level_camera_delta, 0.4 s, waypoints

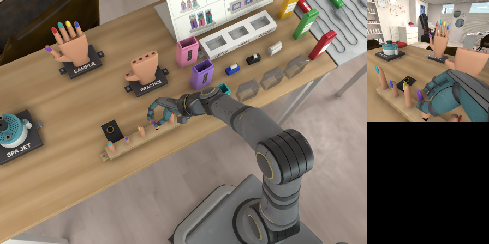R -55 971 377, -48 77 -43, -63 5 78, 15, tips 13 26 105, 18 54 105, 3 53 105. Base. Camera 1061, 3 93 36, 100 -3 0

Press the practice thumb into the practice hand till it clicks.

R430429612504500499485t500504499i500498499m500498499 B500500500
